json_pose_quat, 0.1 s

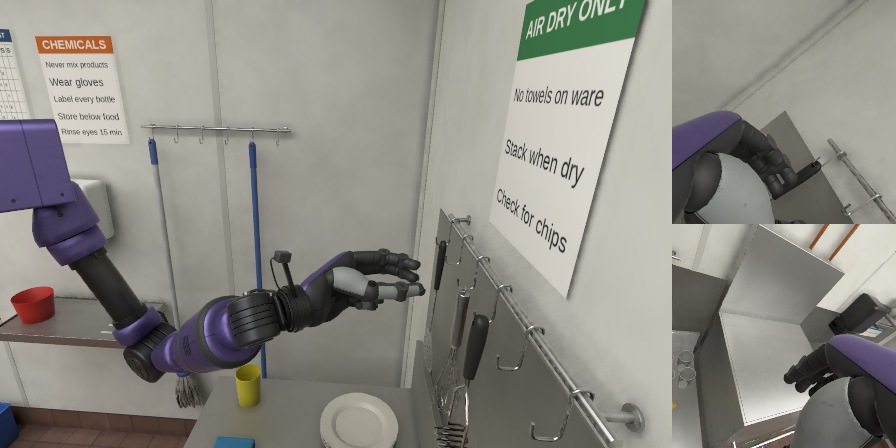R 560 55 1795, 0 0 -100, 100 0 0, 168, tips 26 -19 216, 37 182 218, 7 183 219, -22 184 213, -49 181 180. L 663 915 1450, 72 70 -1, 70 -72 0, 53, tips 26 -42 218, 42 -121 219, 11 -121 219, -17 -71 115, -37 -69 103. Camera 1085 322 1825, -70 63 -34, 66 75 2
{"right": {"position": [0.560, 0.055, 1.795], "rotation": [0.000, 0.707, 0.707, -0.002], "gripper": 0.168, "thumb": [0.026, -0.019, 0.216], "index": [0.037, 0.182, 0.218], "middle": [0.007, 0.183, 0.219], "ring": [-0.022, 0.184, 0.213], "little": [-0.049, 0.181, 0.180]}, "left": {"position": [0.663, 0.915, 1.450], "rotation": [0.266, -0.660, -0.267, -0.650], "gripper": 0.053, "thumb": [0.026, -0.042, 0.218], "index": [0.042, -0.121, 0.219], "middle": [0.011, -0.121, 0.219], "ring": [-0.017, -0.071, 0.115], "little": [-0.037, -0.069, 0.103]}}

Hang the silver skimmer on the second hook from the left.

{"right": {"position": [0.559, 0.055, 1.795], "rotation": [0.001, 0.708, 0.707, -0.001], "thumb": [0.026, -0.018, 0.216]}, "left": {"position": [0.637, 0.954, 1.449], "rotation": [0.271, -0.654, -0.274, -0.651], "ring": [-0.017, -0.070, 0.115], "little": [-0.037, -0.068, 0.104]}}
